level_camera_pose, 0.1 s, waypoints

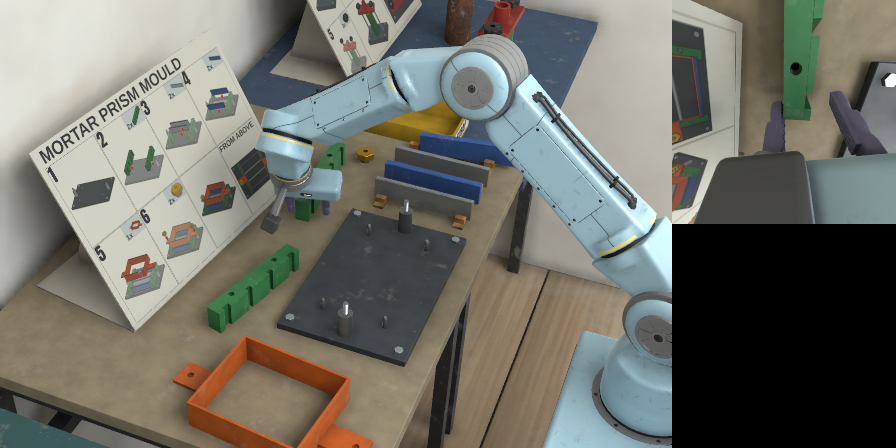R -49 1063 1373, 4 94 35, 99 0 -13, 46. Camera 1893, 1 63 78, 100 -2 0
R488766593504594535599500487046

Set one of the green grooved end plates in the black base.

R488765596509593535597499475046
